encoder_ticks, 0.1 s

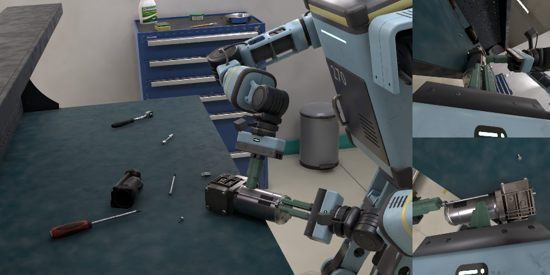R joints 90 10 -98 113 -134 75 62, 373 83 86, 32 30 -90, 71 -70 2, 0. L joints 10 65 -56 120 -125 -35 26, 315 184 67, 71 -71 1, -46 -45 77, 7. Torso joints 467. Base. Camera 655 1385 697, -13 -93 -34, -99 15 -5
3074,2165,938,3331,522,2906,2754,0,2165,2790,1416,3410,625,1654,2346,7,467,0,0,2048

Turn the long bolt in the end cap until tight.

3067,2163,931,3319,519,2899,2750,0,2117,2779,1478,3420,598,1687,2071,0,467,0,0,2048
